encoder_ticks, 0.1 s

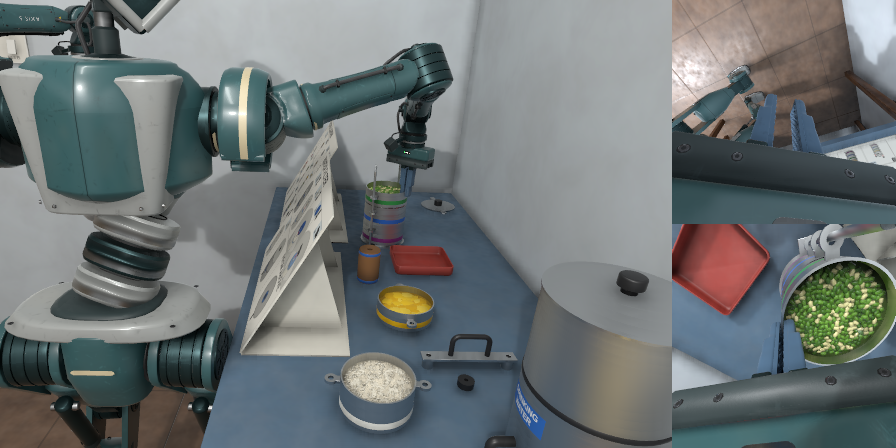R joints -26 111 1 83 -65 68 28, 393 -566 155, 0 2 -100, 58 81 2, 3. L joints 128 46 -114 98 -64 92 101, 451 231 320, -1 0 -100, 80 -59 -1, 18. Torso joints 361. Base. Camera -750 -326 521, 93 -5 -38, -4 -100 5
1754,3310,2061,2988,1309,2824,2367,3,3504,2569,756,3164,1320,3094,3194,18,361,0,0,2048

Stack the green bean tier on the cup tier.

1750,3307,2062,2987,1308,2819,2365,0,3503,2570,756,3164,1320,3094,3194,18,361,0,0,2048
